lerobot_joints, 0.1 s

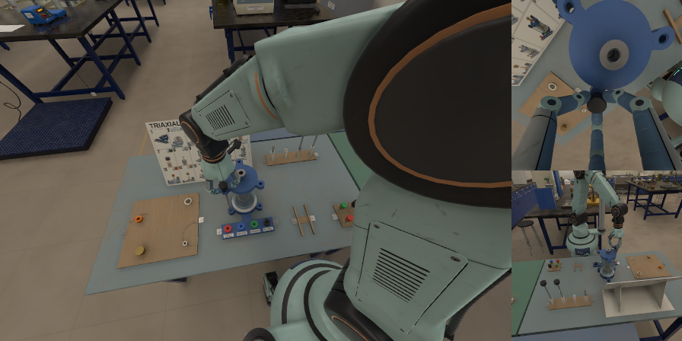R joints -38 12 113 -4 51 -155, 334 257 233, -1 0 -100, -96 -27 1, 23, tips 0 -19 146, 16 9 146, -18 11 146. Torso joints 304. Base. Camera 41 199 718, 56 -9 -82, -16 -99 0
{"j1.pos": -37.7, "j2.pos": 11.9, "j3.pos": 112.7, "j4.pos": -4.1, "j5.pos": 51.2, "j6.pos": -155.3, "grip.pos": 16, "thumb_x.pos": 0.0, "thumb_y.pos": -18.7, "thumb_z.pos": 146.1, "index_x.pos": 16.4, "index_y.pos": 9.0, "index_z.pos": 146.2, "middle_x.pos": -18.2, "middle_y.pos": 11.2, "middle_z.pos": 146.3, "t1.pos": 304.4, "forward.pos": 0.0, "left.pos": 0.0, "turn_left.pos": 0.0}

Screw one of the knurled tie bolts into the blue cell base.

{"j1.pos": -37.8, "j2.pos": 11.7, "j3.pos": 112.9, "j4.pos": -4.0, "j5.pos": 50.9, "j6.pos": -127.3, "grip.pos": 6, "thumb_x.pos": 0.0, "thumb_y.pos": -8.6, "thumb_z.pos": 141.4, "index_x.pos": 2.4, "index_y.pos": 2.0, "index_z.pos": 139.2, "middle_x.pos": -5.0, "middle_y.pos": 2.7, "middle_z.pos": 139.6, "t1.pos": 304.5, "forward.pos": 0.0, "left.pos": 0.1, "turn_left.pos": 0.0}
